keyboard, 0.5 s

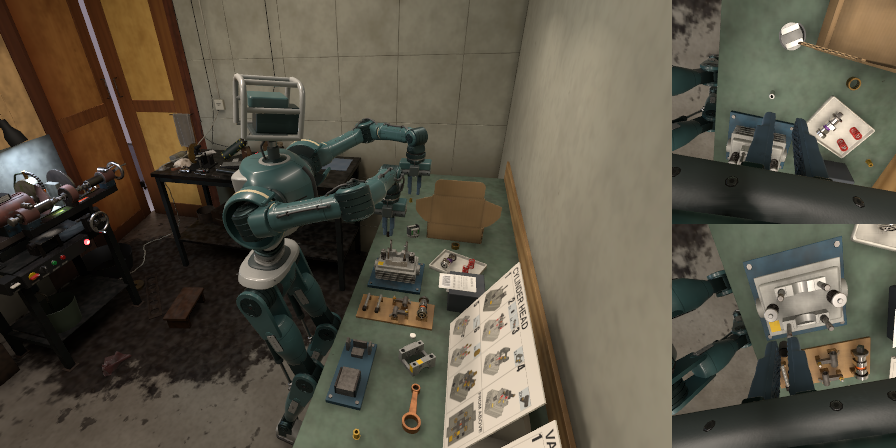R 140 682 1097, -2 100 0, 96 1 -29, 10. L 260 631 1294, 0 100 -1, 96 0 -28, 20. Base. Camera 882, -3 51 86, 100 6 0

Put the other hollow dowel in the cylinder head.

R> d13 f22 w32 x10
